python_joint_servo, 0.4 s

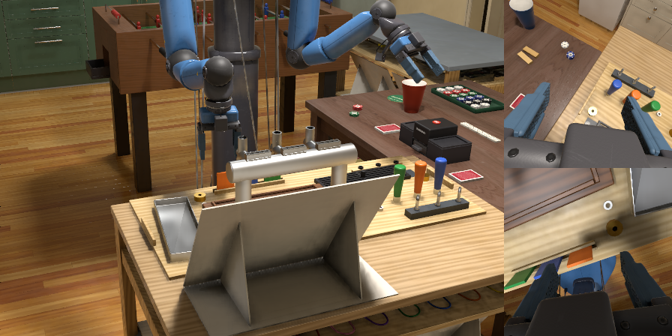R joints -12 10 98 0 -109 11, 483 -127 138, -1 0 -100, 2 -100 0, 80. L joints 44 -11 139 7 -78 -7, 391 478 302, 63 44 -64, 57 -82 0, 94. Torso joints 800. Base. Camera 2126 -322 838, -90 15 -41, 17 99 1
right.servo_j([-0.217, 0.181, 1.719, 0.002, -1.907, 0.195])
right.gripper.move(0.080)
left.servo_j([0.767, -0.200, 2.430, 0.124, -1.367, -0.131])
left.gripper.move(0.094)
torso.move(0.800)
base.move(0.000, 0.000, 0.000)

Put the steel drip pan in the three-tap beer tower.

right.servo_j([-0.088, 0.348, 1.336, -0.002, -1.686, 0.017])
right.gripper.move(0.030)
left.servo_j([0.764, -0.200, 2.430, 0.122, -1.367, -0.129])
